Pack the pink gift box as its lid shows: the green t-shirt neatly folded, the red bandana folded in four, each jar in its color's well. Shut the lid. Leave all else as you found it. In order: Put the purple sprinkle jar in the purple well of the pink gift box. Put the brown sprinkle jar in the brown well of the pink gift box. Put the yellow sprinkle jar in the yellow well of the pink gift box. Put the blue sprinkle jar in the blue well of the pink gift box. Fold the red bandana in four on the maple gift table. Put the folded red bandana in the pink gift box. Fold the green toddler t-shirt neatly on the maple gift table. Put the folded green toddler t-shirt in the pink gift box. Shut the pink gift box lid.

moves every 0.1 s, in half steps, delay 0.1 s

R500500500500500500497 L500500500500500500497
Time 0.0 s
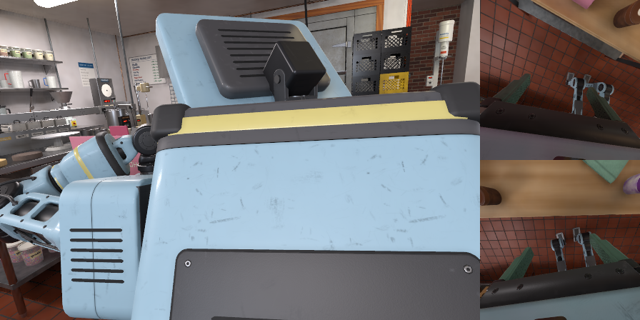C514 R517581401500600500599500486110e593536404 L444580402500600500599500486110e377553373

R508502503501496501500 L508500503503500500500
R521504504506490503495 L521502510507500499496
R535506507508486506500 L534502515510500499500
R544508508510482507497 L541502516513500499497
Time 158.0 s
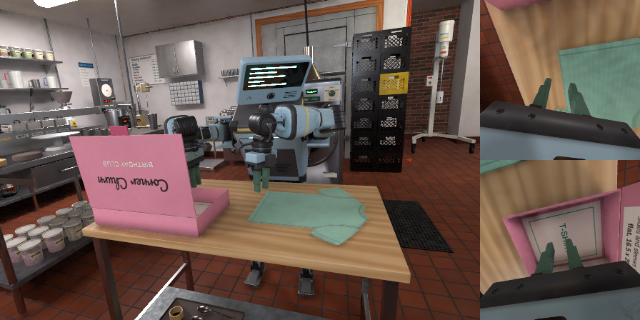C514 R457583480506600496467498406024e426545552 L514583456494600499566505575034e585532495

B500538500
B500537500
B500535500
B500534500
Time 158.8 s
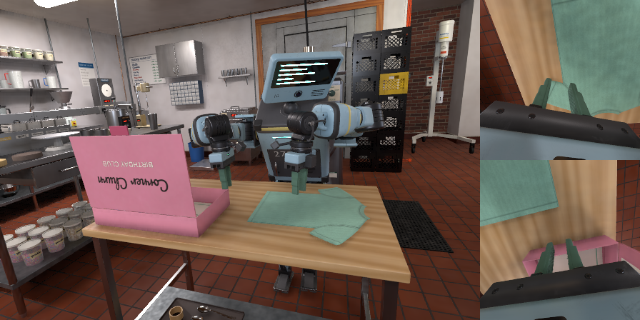C514 R486583469506600496467498406024e454545542 L543583446494600499566505575034e613532485

B500525500
B500523500
B500520500
B500518499
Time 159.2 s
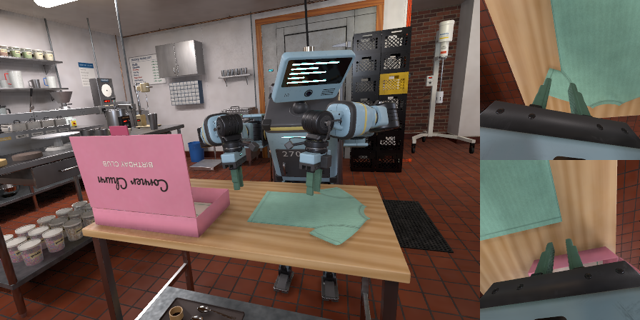C514 R494583466506600496467498406024e464545539 L551583443494600499566505575034e622532482

B500516499
B500513500
B500511501
B500508500
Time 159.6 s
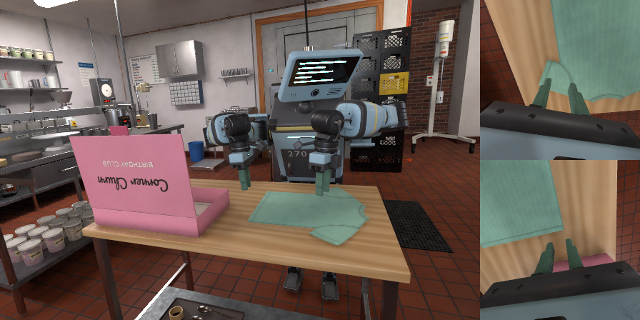C514 R500583464506600496467498406024e469545537 L557583441494600499566505575034e628532480

B500505500
hold
hold
R500510500 L499510496500502500500
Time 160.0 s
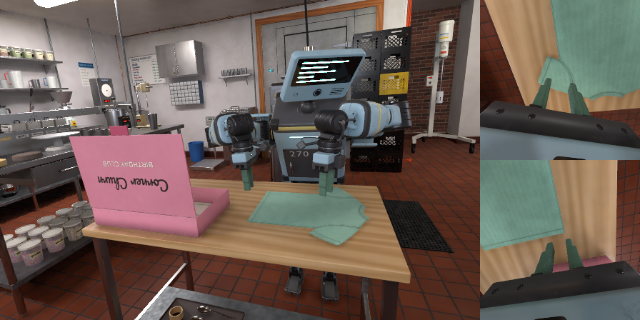C514 R501583464506600496467498406024e470545537 L558583441494600499566505575034e629532479

R500520500501500501500 L499520490500504497500
R500528500 L497528486500506497500
R501532499501500501500 L496532484500506497500
R500536500503500503500 L496536482500506497500
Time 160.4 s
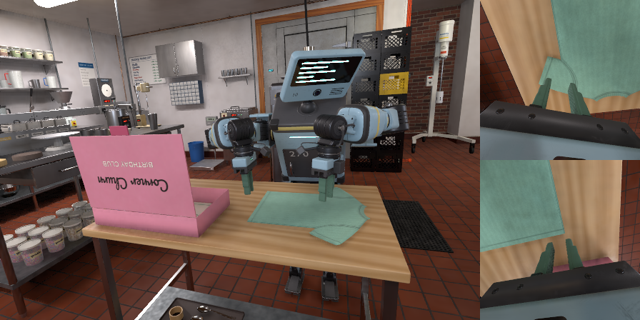C514 R501588464505600497466499406024e470548537 L557588438495600499569504572034e626536479

R501538499501500504500 L496538482500508497500
R500540500 L496540482500510497500
R500540500501500501500 L497542480500508497500
R500540500503500503500 L495540480500508497500
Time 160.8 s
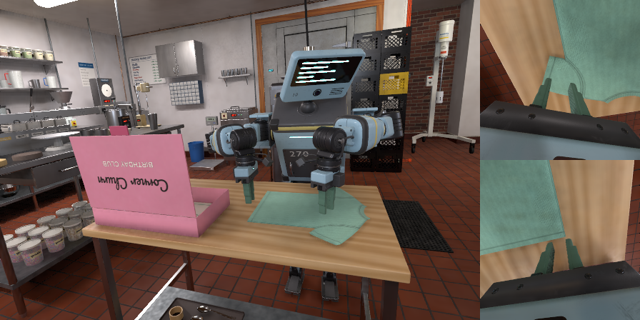C514 R501597464503600498467499406024e471552536 L556597434497600500574502568034e621541479

R501538499503500503500 L495538480500508497500
R500534500503500503500 L497534483500506497500
R500530500 L497530486500506497500
R500524500500500503500 L497524489
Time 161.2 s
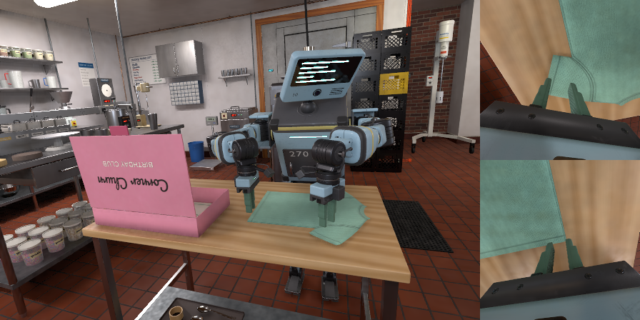C514 R501604464501600500467500406024e472556536 L556604430500600500577500563034e615547481

R500520500e500502500 L497518491499504499500
L500510494
hold
R500500500 L500500500500500500500
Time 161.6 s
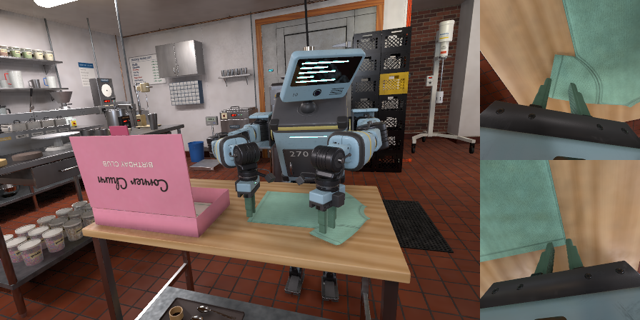C514 R501607464500600500467500406024e472556536 L555607429500600500578500562034e612548481

hold
R500502500
R501504501 L499504499
R501510501 L499508499
R500514503 L500514500
R500514503 L500514500
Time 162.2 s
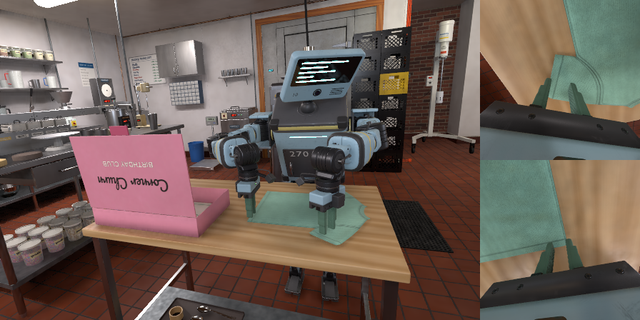C514 R501609464500600500467500406024e471557536 L555609429500600500578500562034e612549481

R500512503 L500514500
R500512503 L500512500
R500512500 L500512500
R500510500 L500508500
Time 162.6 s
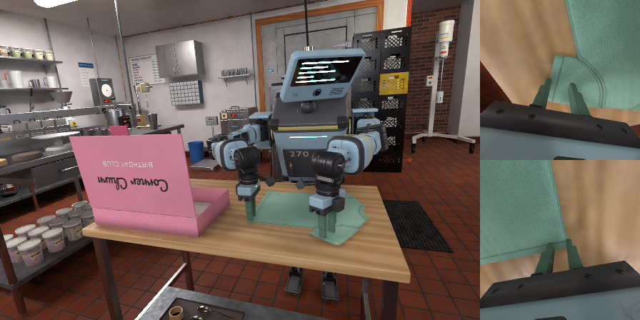C514 R501611465500600500467500406024e471559536 L555611429500600500578500562034e612551481

R500508500 L500506500
R500508500 L500506500
R500506500 L500506500
R500506500 L500504500
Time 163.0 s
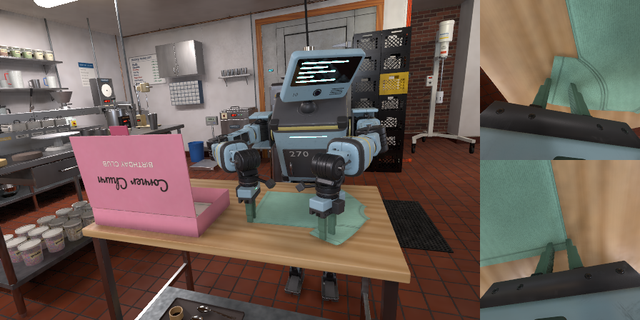C514 R501613465500600500467500406023e471559536 L555612429500600500578500562034e612551481

L500504500
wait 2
R501506501500500500493 L501504501500500500493
R501506504500500500490 L503504503500500500490e509492497
R501506507500500500493 L506504503500500500494
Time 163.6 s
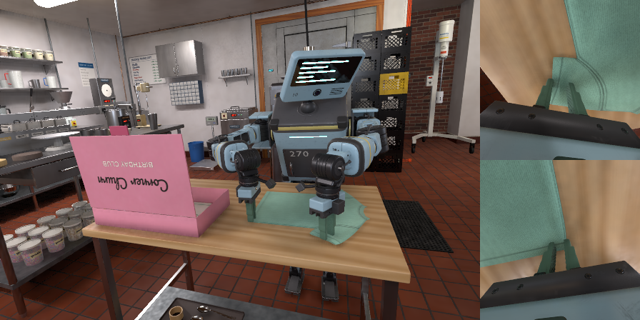C514 R501612465500600500467500406014e471559536 L555612429500600499578500562024e613551481

R501508507500500500493 L506504503501500499490
R503506506 L506504503
R501506504500500500495 L506504503500500500496
R501508507 L506504503
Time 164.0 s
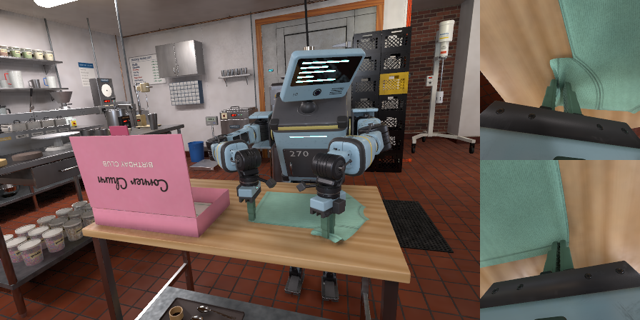C514 R502612466500600499467499406000e470559537 L556613430500600500579500562011e615550480

R501508507 L506504503500500500497
L506504503
L506504503501500499495
L506504503
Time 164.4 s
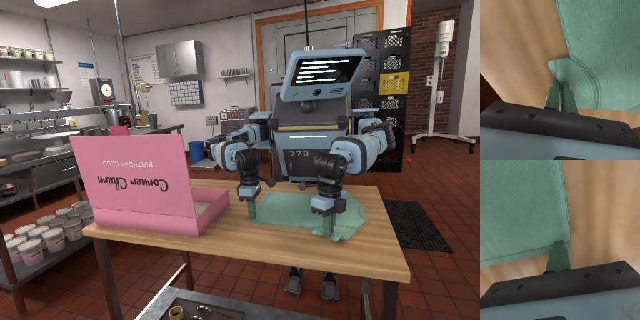C514 R502612467500600499467499406000e469559538 L557613431500600500579500562004e617549480

L506504503
hold
hold
hold
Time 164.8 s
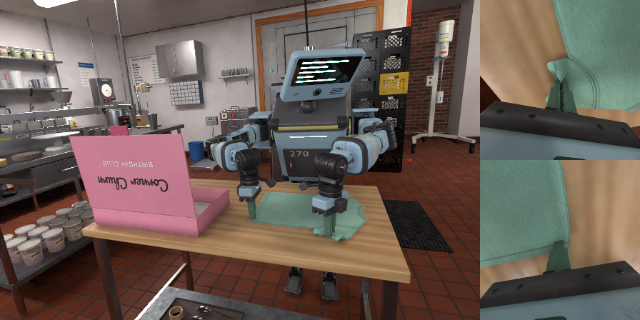C514 R502612467500600499467499406000e469559538 L558613431500600500579500562004e618549479

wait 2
R501500501503500500510
R500492500503500500512
R500488500
R500486500500500500508
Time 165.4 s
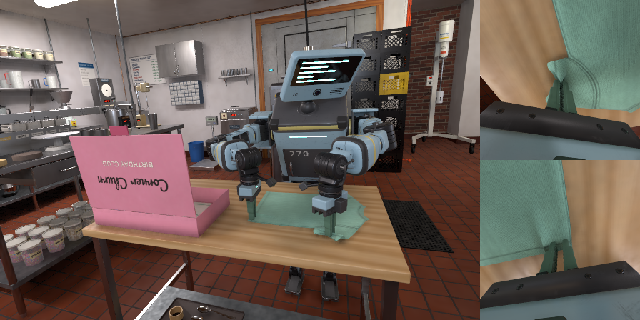C514 R502611467500600500467500406012e470559537 L558613431500600500579500562004e618549479

hold
R501496501500500500508
R503500506
R504500507500500500508
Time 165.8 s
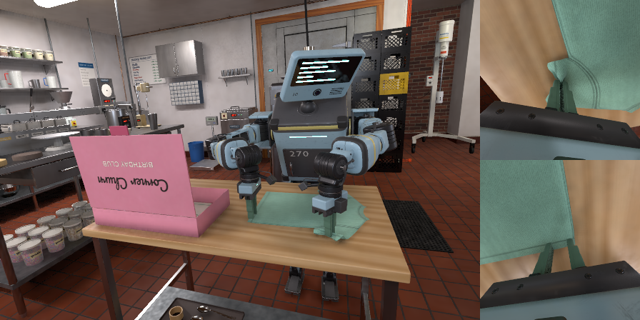C514 R502610468500600500467500406028e469558538 L558613431500600500579500562004e618549479

R504502507
hold
R501504501
R500506500
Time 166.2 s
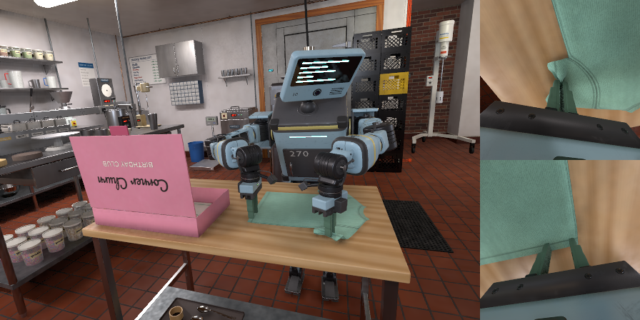C514 R503610469500600500467500406036e469559538 L558613431500600500579500562004e618549479

R500510500
R500512500
R500510500
R500508500
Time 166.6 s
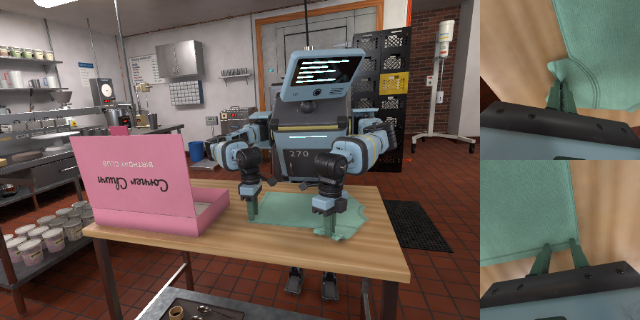C514 R503612469500600500467500406036e469560538 L558613431500600500579500562004e618549479

R500506500
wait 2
R500504503500500500492
R501504504500500500490
R503504506500500500490
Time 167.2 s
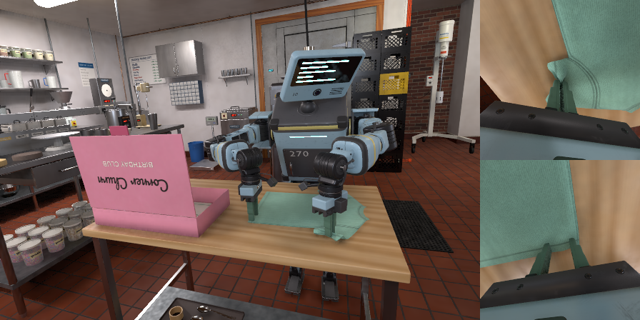C514 R503612469500600500467500406026e469560538 L558613431500600500579500562004e618549479

R503504506500500500490
R503504506
R503504506501500499495
R501504507
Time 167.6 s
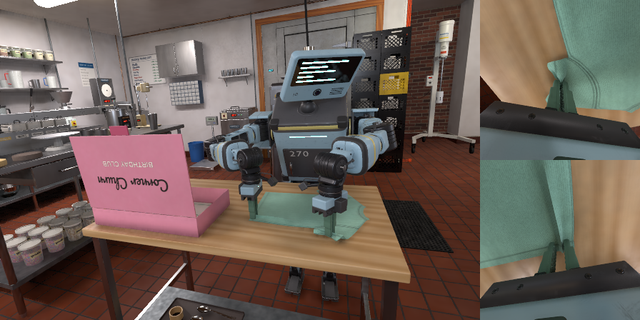C514 R504612470500600500467499406012e468560539 L558613431500600500579500562004e618549479

R501506507500500500496
R503506506
R503504506
R503504509
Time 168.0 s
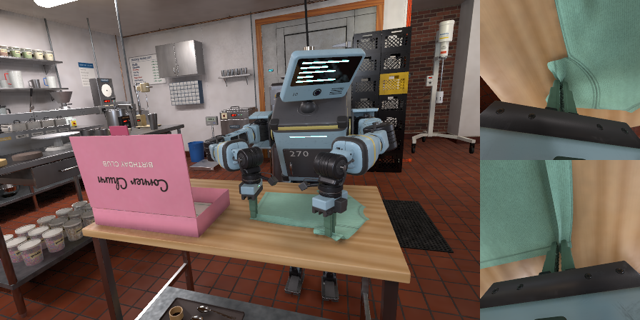C514 R504612471500600499467499406006e467560540 L558613431500600500579500562004e618549479

hold
R501506504
hold
hold
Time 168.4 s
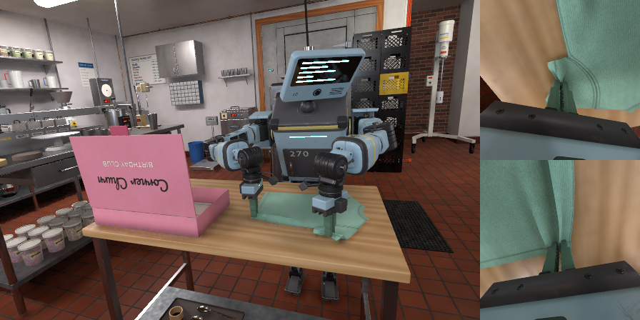C514 R504612472500600499467499406006e467560540 L558613431500600500579500562004e618549479

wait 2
R499504499501500499503
R497504494501500499512
R496506490
R496504490500500500509
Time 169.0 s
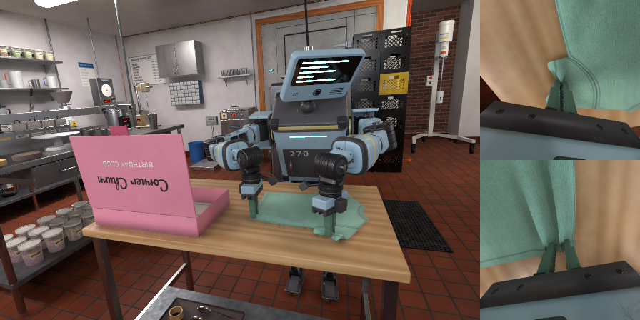C514 R504612471500600500467500406018e467560540 L558613431500600500579500562004e618549479

R496504490e506494492
R496504490500500500509
R497504489
R499504490500500500497
